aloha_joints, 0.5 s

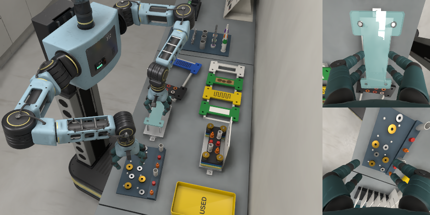R joints 118 71 -122 118 95 -80 4, 416 -300 131, 0 0 -100, 77 64 0, 67, tips 19 -42 127, 19 42 127, -19 41 127, -19 -41 127. L joints 97 21 -105 111 -89 76 -75, 368 12 89, 0 0 -100, -96 -27 0, 46, tips 19 31 130, 19 -31 131, -19 -31 131, -19 31 131. Torso joints 723. Base. Camera 798 -768 1115, -31 58 -75, 88 47 1
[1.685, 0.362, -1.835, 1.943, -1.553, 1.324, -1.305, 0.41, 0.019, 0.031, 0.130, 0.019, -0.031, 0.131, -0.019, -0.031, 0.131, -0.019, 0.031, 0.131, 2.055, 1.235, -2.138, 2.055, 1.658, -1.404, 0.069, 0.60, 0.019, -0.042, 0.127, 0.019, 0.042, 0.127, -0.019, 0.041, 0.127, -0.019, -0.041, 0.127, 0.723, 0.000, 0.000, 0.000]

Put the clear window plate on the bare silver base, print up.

[1.594, 0.333, -1.916, 1.896, -1.665, 1.244, -1.295, 0.27, 0.019, 0.017, 0.127, 0.019, -0.008, 0.125, -0.019, -0.006, 0.124, -0.019, 0.007, 0.124, 2.055, 1.236, -2.138, 2.056, 1.657, -1.404, 0.070, 0.61, 0.019, -0.042, 0.127, 0.019, 0.042, 0.127, -0.019, 0.042, 0.127, -0.019, -0.042, 0.127, 0.723, 0.000, 0.000, 0.000]
